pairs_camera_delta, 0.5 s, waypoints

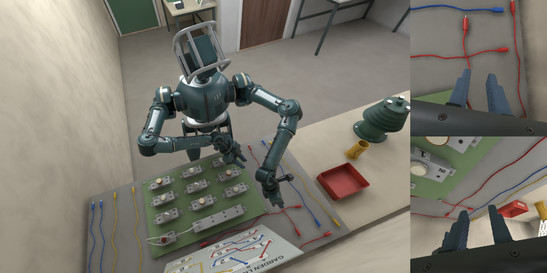R 193 137 931, 68 60 43, 35 -77 53, 30. L 342 300 832, 50 69 52, -5 63 -78, 25. Base. Camera 1005, -9 -59 -80

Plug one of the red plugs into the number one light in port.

R: position x=+0 y=+0 z=+0 | L: position x=+111 y=+12 z=+38 rotation rx=+11.4 ry=+17.3 rz=-11.7
